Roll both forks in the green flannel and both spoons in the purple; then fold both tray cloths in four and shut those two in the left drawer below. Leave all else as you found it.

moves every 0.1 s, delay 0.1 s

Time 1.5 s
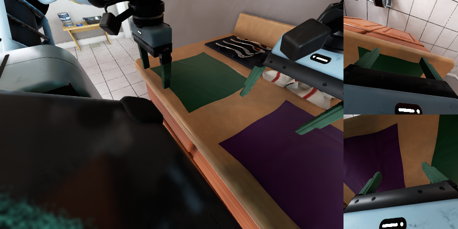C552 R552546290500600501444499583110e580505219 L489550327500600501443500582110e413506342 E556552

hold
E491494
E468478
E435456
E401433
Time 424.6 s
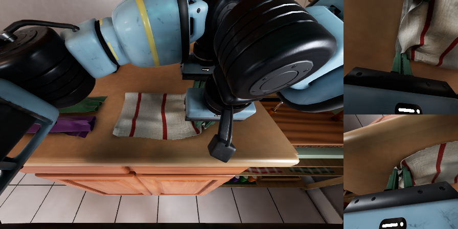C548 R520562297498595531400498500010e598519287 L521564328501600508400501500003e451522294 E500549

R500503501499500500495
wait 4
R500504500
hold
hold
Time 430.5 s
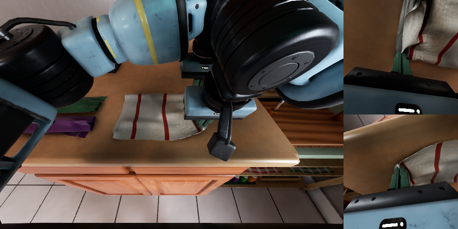C548 R520560297500595531400500499003e596517287 L520562328502600508400502499002e450521294 E500549

R498491500500500498500 L498492499501500498500
R497491500499500498500 L497492500501500498500
R497492500499500498500 L497493500501500498500
R497493500499500498500 L498494500501500498500
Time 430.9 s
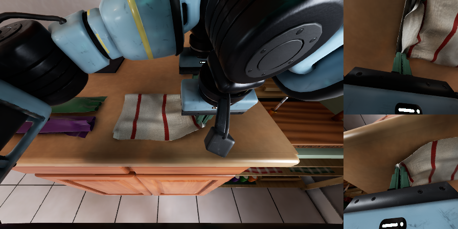C548 R518556297503595531400503499003e593515287 L519558328505600508400505499002e448520294 E500549

R498494501499500498500 L498495500
R499496501 L499496500
R499498500 L500498500502501499500
L500500500501501499500
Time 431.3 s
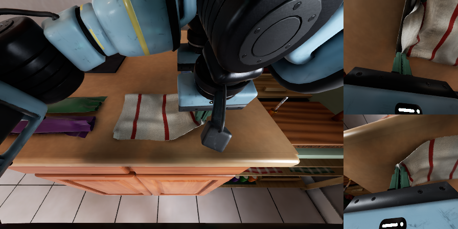C548 R518554297504595530400505499003e591513287 L518556328506599509400506499002e447519294 E500549

R500500500500500500500
hold
L500500500
R499498500 L499497500
R497496500 L498494500
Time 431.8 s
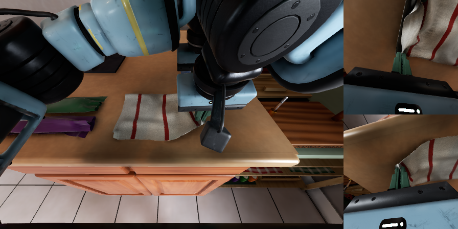C548 R518554297505595531400505499003e591513287 L518556328506599509400506499002e447519294 E500549

R495494500 L497491500
R493492500500500500500 L496489500500500498500
R492491500 L495487500500500498500
R491490500 L494487499500501498500
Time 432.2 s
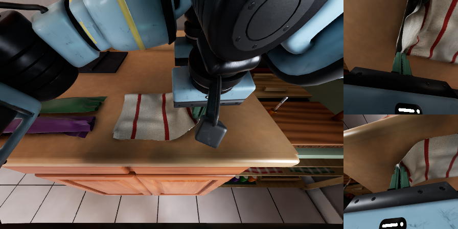C548 R515551297505595531400505499003e588511288 L516551328508599509400508499002e445518294 E500549

R491490500500500499500 L494487499
R491492500 L493487499500500499500
R492493500500500499500 L492487500500500498500
R492493500501500498500 L491489500500500498500e488493498
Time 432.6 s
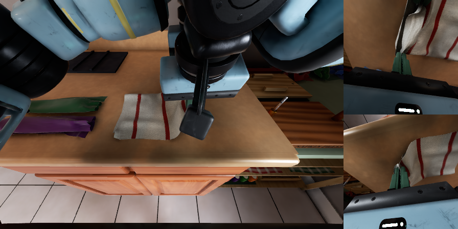C548 R511547297506595530400507499003e584508288 L513545328511599509401511500002e441516294 E500549

R492493500 L491490499
R492495500500500499500 L492490499500500499500
R494496500500500499500 L494492500
R496497500500500499500 L495495501500500499500
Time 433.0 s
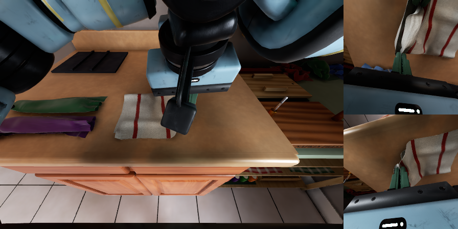C548 R508544297508595531400509499003e579506288 L510541327512599509401512500002e438513293 E500549

R498498500 L497497500
hold
R500500500
hold
hold
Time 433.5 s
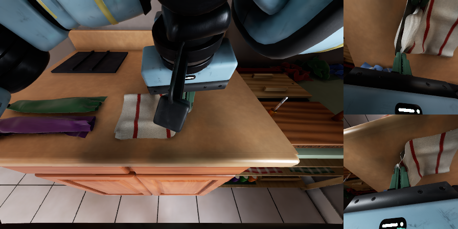C548 R507544297508595531400509499003e578506288 L509541327513599509401513500002e437513293 E500549

hold
hold
L501500501
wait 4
B500502500
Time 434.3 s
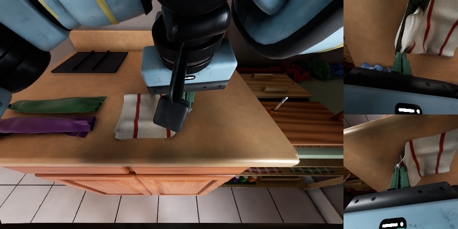C548 R507544297508595531400509499003e578506288 L509541328513599509401513500002e437513293 E500549

B500507500
L499500500 B500514500
B500521500
B500527500
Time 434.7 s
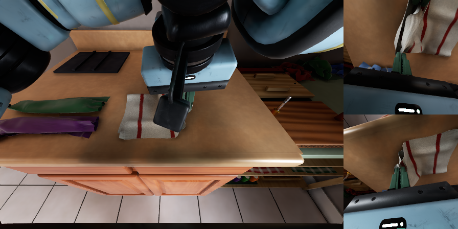C548 R507544297508595531400509499003e578506288 L509541328513599509401513500002e437513293 E500549

B500531500
B500533500
B500533500
B500531500
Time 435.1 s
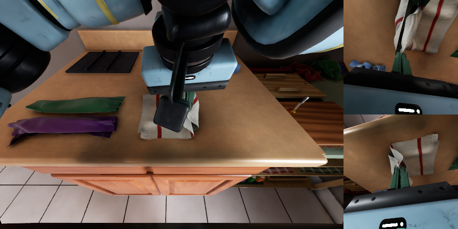C548 R507544297508595531400509499003e579506288 L509541328513599509401513500002e437513293 E500549

B500527500
B500522500
B500515500
B500508500
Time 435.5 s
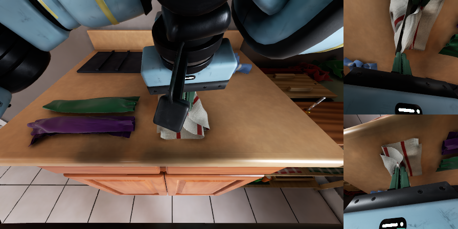C548 R507544297509595531400509499003e579506288 L509541328513599509401513500002e438513293 E500549

hold
hold
hold
hold
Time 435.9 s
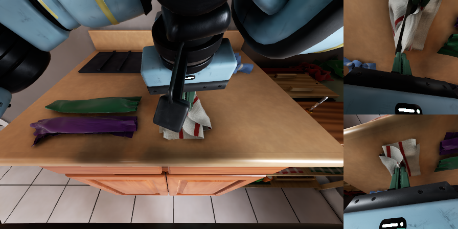C548 R507544297508595531400509499003e578506288 L509541328513599509401513500002e437513293 E500549

hold
L500500500
hold
R500500500500500499500 L499500500500500499500
R500500500500500497500e496492497 L498501500500500497500
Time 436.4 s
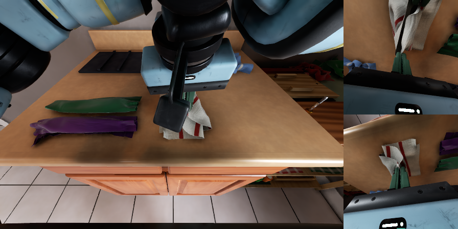C548 R507544297509595531400510499003e578506288 L509541328513599509401513500002e437513293 E500549

R500501499500500493500e490484494 L497501499500500493500
R501501499500500488500 L497501499499500488500
R501501499500500485500 L496502499499500485500
R501501499500500484500e475490497 L495503500499500484500
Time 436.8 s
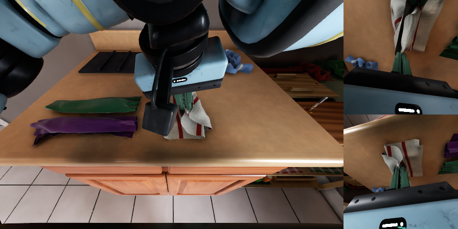C548 R508544297524592531403525499003e572500287 L508541327528595509404528500002e428518294 E500549

R500502499500500484500e475486494 L495503500499500484500
R499503499500500485500e475485492 L494504499499501485500
R499504499500501486500e475487492 L493505499500501486500
R498506499500500488500 L492507499500500487500
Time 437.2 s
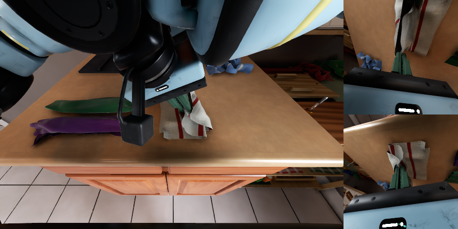C548 R508546296544584531412547499003e561494284 L505543327549587509413549500002e416528294 E500549

R496507499500500488500 L492508500499500488500
R496508500500500488500e475500497 L492509500499500488500
R496508500500500490500e478497495 L491509500500500489500
R495508499500500493500e482499496 L491510500500500492500
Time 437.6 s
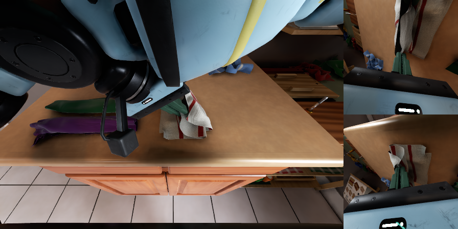C548 R506549296558576531421561499003e551494282 L501547327563577509423563500002e406538291 E500549

R495509498500500495500e486502498 L492511500500501495500
R495510499 L493512500
R495510499500500499500 L493512500500500499500
R496510499 L493512500
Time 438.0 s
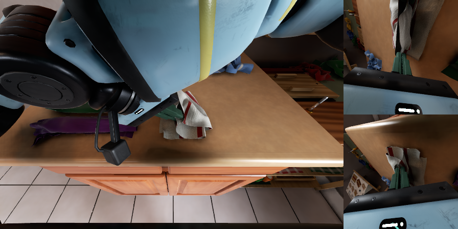C548 R504553295561573531424565499003e545495282 L498552327566574509426567500002e401543289 E500549

R496508499 L494510500500500499500
R497506500 L495508500
R498504500 L497505500
hold
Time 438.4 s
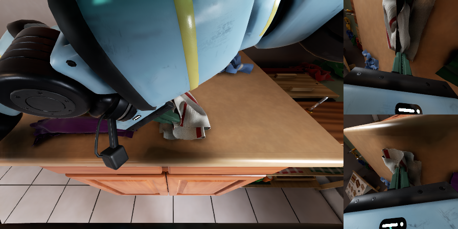C548 R502556295561573531424565499003e544497283 L495556327567574509426567500002e399546287 E500549

hold
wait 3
R501500499
hold
hold
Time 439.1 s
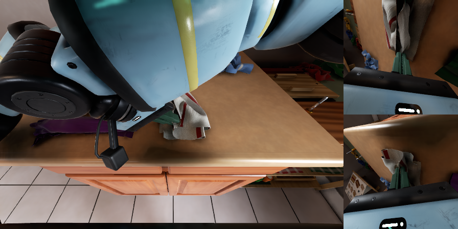C548 R502556295561573531424565499003e544497283 L495556327567574509426567500002e399546287 E500549

R500500499500500499500
hold
R500500500500500500500
R502498500500500502500 L502498501500500502500
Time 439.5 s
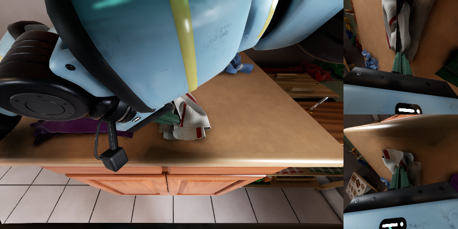C548 R502556295562572531424565499003e544497283 L496556327567574509426567500002e399546287 E500549

R504495500500500505500 L504495501500499504500
R507492500500500508500 L507491500500499508500
R508491500499499511500 L509489500500499512500
R509490501499499514500 L511488500500498514500
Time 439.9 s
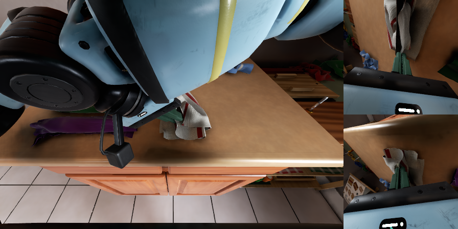C548 R505553295553579532417556498003e552495283 L498552327558581509419559499002e405539291 E500549

R509489501500499515500 L511487500500498515500e529468509
R509489501500499514500 L511487499500498515500e531466507
R509489501499498514500 L510486499500498515500
R510489502499497513500 L509487500499497514500
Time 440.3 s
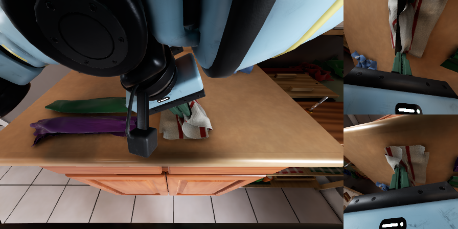C548 R509548296534588532407537496003e567494283 L503547327539591510408540496002e418526294 E500549

R511489502499495513500 L508488501498495513500
R510490503499493512500 L507488501498493512500
R510491504499491511500 L506488501498492511500
R510491504499491511500e535507494 L504489502497491510500
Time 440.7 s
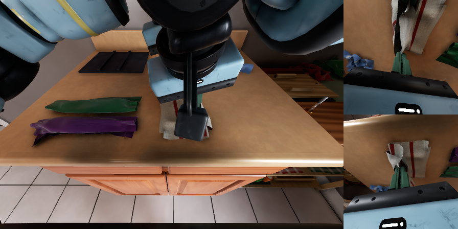C548 R513544297514593533403519486003e583496282 L506541327521597509403522487002e431516294 E500549

R510491504499491511500 L504489502497491510500
R510491504499491511500 L503489501497491511500e528479493
R509491504500491510500 L501489501497490510500e524475490
R507492506500489507500 L499490502498489506500
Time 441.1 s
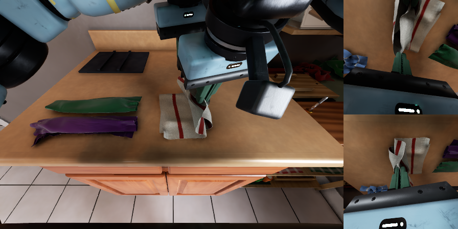C548 R517539299494594533404503473003e597501279 L508537328505600505404506472002e442507291 E500549

R505492507500487503500 L497491502499488502500
R504493509500486500500 L495492502499487499500
R503493510501486499500 L493491501499486498500
R502493509501486499500 L492492501500485497500
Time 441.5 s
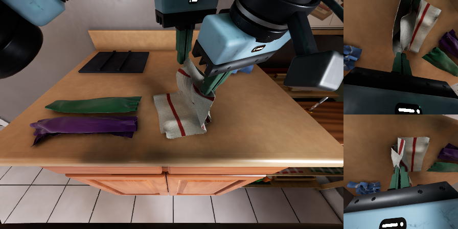C548 R520536302485594531411502454003e602505279 L506533328504600504411505454002e443504289 E500549

R502493509501486498500 L492492501500485497500
R502493510501486498500 L492492501500486497500
R502493510502486499500 L492492502500486498500
R503493510502486499500 L492493502500486498500
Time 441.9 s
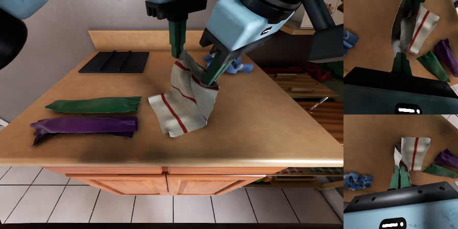C548 R520533306481594529423504436003e603507279 L502529329507600505423508436002e439503289 E500549

R503492510501486498500 L493492501500486497500
R502492510501486498500e500500500 L492492501500486497500
R501493510501486499500 L492492502500486497500
R501492511502486499500 L492491502500486497500e491493496
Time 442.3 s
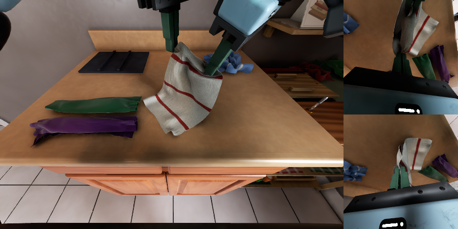C548 R521530311477594527439507421003e604508279 L499526330510599506439511422002e435502288 E500549

R500491512503486498500 L492490502501486497500
R499489513504486498500 L492488503503487497500
R498487514505487498500 L493487504505487496500
R497486515506487498500 L493487504505487496500
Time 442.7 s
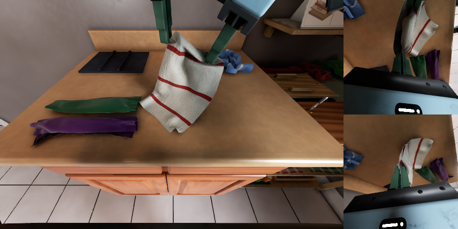C548 R521525317474593526456513411002e602508281 L496521331513598512457517411002e431499286 E500549

R497486515506487498500 L493486504505487496500
R497486515506487498500 L493485504505487496500
R496485515506487498500 L493486504505488496500
R496485515506487498500 L493486504506488496500
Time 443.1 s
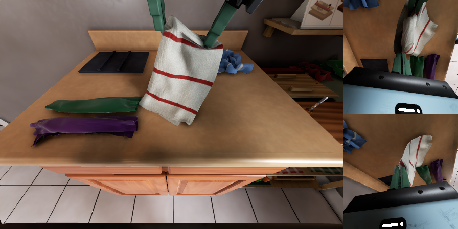C548 R520519323471591529475522406003e598507282 L492515332515596522475525406002e427496284 E500549

R497485515506487498500 L492485505506487496500
R497484515505488499500e491493501 L493484505505488496500
R497482515505489499500 L494482506505489496500
R496479514506492499500 L494478508505492497500
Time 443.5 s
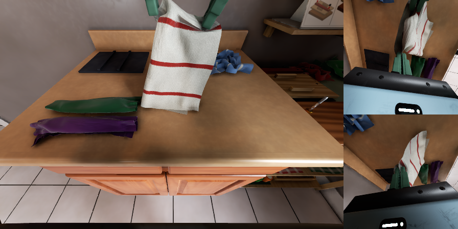C548 R518512330467590530494530405003e593505283 L489507335516593532494533406002e424493282 E500549

R496477514506496499500 L495476509505496498500
R497475513506498500500 L496475510506499499500
R497475513506498500500 L497475510506499499500
R497475512506498500500 L497475510506499499500
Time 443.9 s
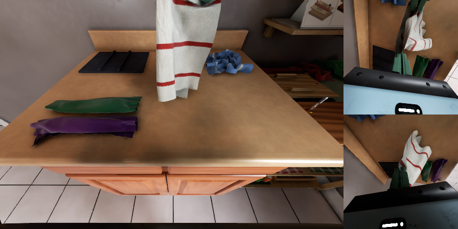C548 R517501335466587536499538407003e588500283 L487497339517590540499540409002e427489280 E500549

R497477512505499500500 L497477509505499499500
R497481509504499500500 L497481508504499499500
R498487506 L498486506503499499500
R500493504502500500500 L499493503
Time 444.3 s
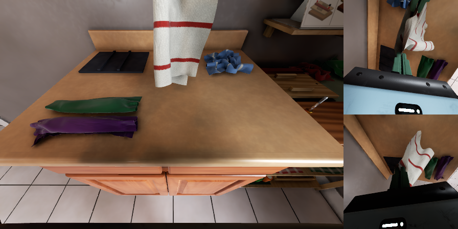C548 R515493339466585540501543410003e582496282 L486489343517587545501546411002e430486278 E500549

hold
hold
L500500500
hold
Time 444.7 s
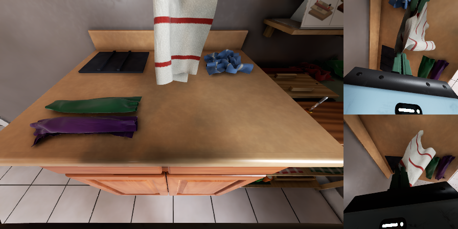C548 R515492340466584541500544410003e582496282 L486488343517587546501546411002e431486278 E500549

hold
hold
hold
hold
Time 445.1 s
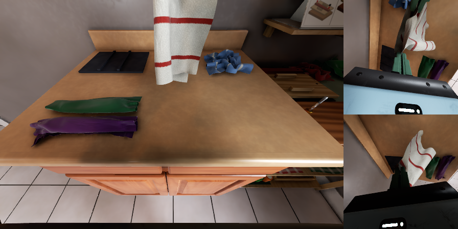C548 R515492340465584541500544410003e582496282 L486488343517587546501546411002e431486278 E500549

hold
hold
hold
hold
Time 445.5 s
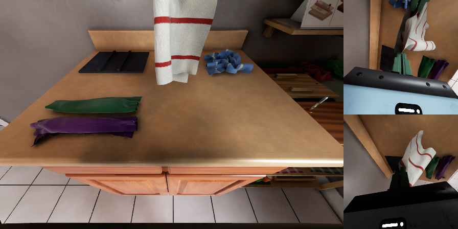C548 R515492340465584541500544410003e582496282 L486488343517587546501546411002e431486278 E500549

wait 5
Le502505505
L500499500e504509507
Le504507506
R500500501500500499500 L501500501501499501500
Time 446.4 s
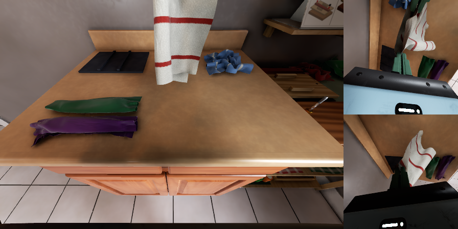C548 R515492340465584541500544410003e582496282 L486488343517587545501546411002e432488280 E500549

R500500501501500499500 L501500501502498503500
R500500501503500499500 L500499501503497505500
R500500501504501499500e504497497 L500499501504496506500
R500500502504501498500 L500500501504496507500
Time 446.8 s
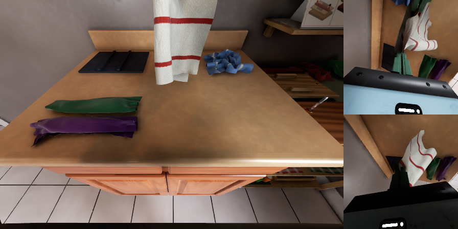C548 R515492340467583544500547412003e583495281 L486488343510586549502550413002e434487279 E500549

R500500502503501498500 L500500501504496507500
R500500502503501499500 L500500502504496507500
R500500502504501499500 L500500502504496507500
R500500501504501499500 L500500502504496507500
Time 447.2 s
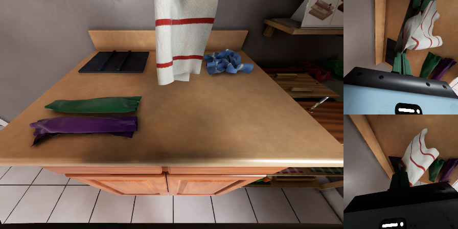C548 R515492341470582549500552414003e583495281 L486488344497584554501554416002e437486278 E500549

R500500501504501498500 L500500501504496507500
R500500502503500498500 L500499501504496507500
R500500501502500499500 L500499501503496505500
R500500501502501500500 L500500501502498503500
